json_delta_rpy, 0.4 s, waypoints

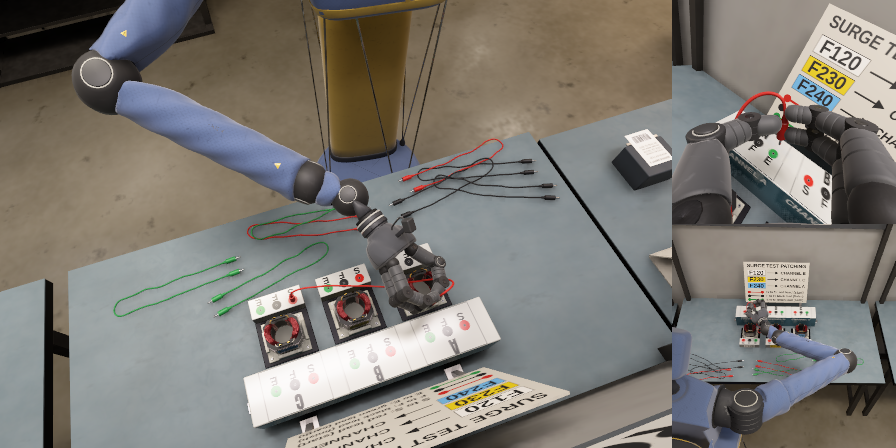R 919 -52 216, 84 50 -22, 55 -76 35, 3, tips 0 -14 159, 15 10 160, -15 12 160. Base. Camera 1130 -240 992, -46 2 -89, 14 99 -5

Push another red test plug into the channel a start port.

{"arm": {"position": {"x": 30.7, "y": 73.7, "z": -57.8}, "rotation": {"roll": 14.1, "pitch": 0.4, "yaw": -7.5}, "grip": 0.00, "thumb": {"thumb_x": 0.0, "thumb_y": 8.7, "thumb_z": -5.1}, "index": {"index_x": 0.0, "index_y": -6.6, "index_z": -3.7}, "middle": {"middle_x": 0.0, "middle_y": -8.1, "middle_z": -4.1}}, "base": {"forward": 0.1, "left": 0.0, "turn_left": 0.0}}
